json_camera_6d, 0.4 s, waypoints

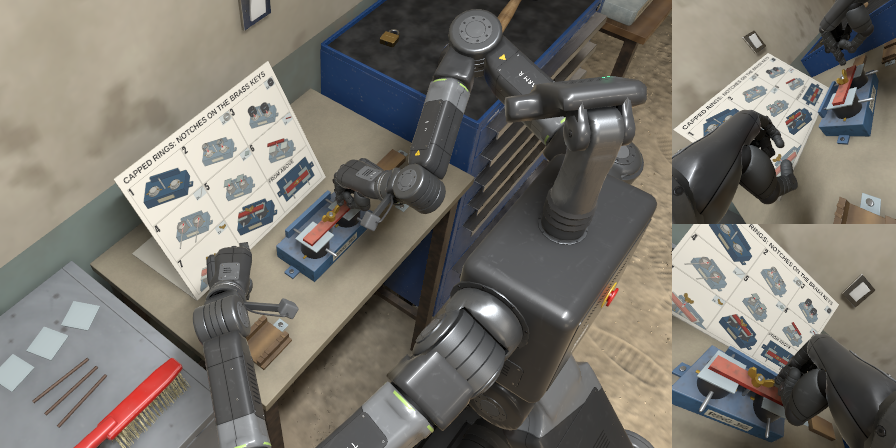R 12 -47 1345, -25 40 88, -70 -70 12, 0, tips 21 44 80, 18 47 124, 6 43 75, -10 40 66, -23 39 60. L -169 96 1244, -2 24 97, 5 97 -24, 9, tips 17 -30 106, 18 -64 108, 6 -44 74, -10 -40 66, -21 -39 59. Base. Camera 1157, 0 -62 -78
{"right": {"position": [0.012, -0.047, 1.345], "rotation": [-0.664, 0.589, -0.462, -0.704, -0.701, 0.118], "gripper": 0.000, "thumb": [0.021, 0.044, 0.080], "index": [0.018, 0.047, 0.124], "middle": [0.006, 0.043, 0.075], "ring": [-0.010, 0.040, 0.066], "little": [-0.023, 0.039, 0.060]}, "left": {"position": [-0.169, 0.096, 1.244], "rotation": [0.999, -0.043, 0.031, 0.049, 0.969, -0.243], "gripper": 0.009, "thumb": [0.017, -0.030, 0.106], "index": [0.018, -0.064, 0.108], "middle": [0.006, -0.044, 0.074], "ring": [-0.010, -0.040, 0.066], "little": [-0.021, -0.039, 0.059]}, "base": [0.000, 0.000, 0.000]}

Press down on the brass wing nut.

{"right": {"position": [0.008, -0.048, 1.347], "rotation": [-0.507, 0.675, -0.536, -0.810, -0.586, 0.027], "gripper": 0.000, "thumb": [0.021, 0.044, 0.081], "index": [0.018, 0.047, 0.124], "middle": [0.006, 0.043, 0.075], "ring": [-0.010, 0.040, 0.067], "little": [-0.022, 0.039, 0.061]}, "left": {"position": [-0.169, 0.096, 1.244], "rotation": [0.999, -0.042, 0.031, 0.049, 0.969, -0.243], "gripper": 0.009, "thumb": [0.018, -0.030, 0.106], "index": [0.018, -0.064, 0.108], "middle": [0.006, -0.044, 0.074], "ring": [-0.010, -0.040, 0.066], "little": [-0.021, -0.039, 0.060]}, "base": [0.000, 0.000, 0.000]}
